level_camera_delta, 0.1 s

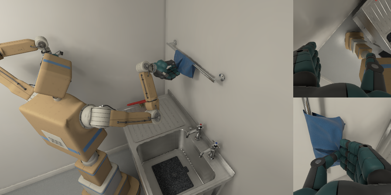R 155 650 1028, 80 40 44, -35 91 -20, 0, tips 0 -15 180, 43 3 183, 14 3 183, -14 4 183, -43 3 183. L -704 651 1022, 0 100 0, 91 0 -41, 156, tips 0 97 180, 43 -93 183, 14 -93 183, -14 -93 183, -43 -93 183. Camera 2098, -4 66 75, 100 7 0

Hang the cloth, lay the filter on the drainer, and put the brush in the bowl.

R500500500t500518491i500494496m500494496r500494496l500494496 L500500500
